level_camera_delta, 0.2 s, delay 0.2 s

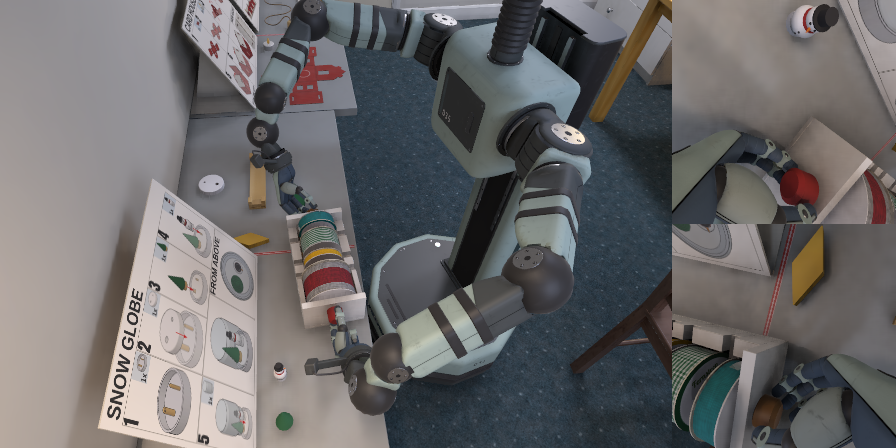R -59 774 671, 79 24 -56, -33 94 -7, 30, tips 13 18 104, 19 61 106, 3 61 105, -11 55 102. L 4 778 409, -20 0 98, 4 -100 0, 29, tips 13 -17 104, 20 -60 106, 5 -58 105, -8 -36 47. Base. Camera 839, 0 77 63, 100 0 0

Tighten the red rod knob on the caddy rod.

R501501500500500500511t499495500i499506499m500506500r500512500 L498498500510500450512t500504500i500494499m500492500r500501506 B500500500
